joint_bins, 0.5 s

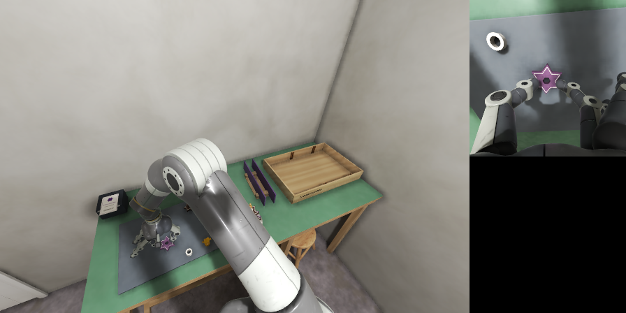R joints -36 45 10 99 -23 44 -59, 467 395 43, 0 0 -100, -17 98 0, 32, tips 0 -29 176, 30 125 157, 0 26 178, -30 122 159. Torso joints 774. Base. Camera 25 145 855, 77 -11 -63, -15 -99 0

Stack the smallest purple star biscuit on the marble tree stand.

128 131 128 127 128 126 129 21 128 138 125 128 124 131 128 113 123 128 124 131 128 128 128 128
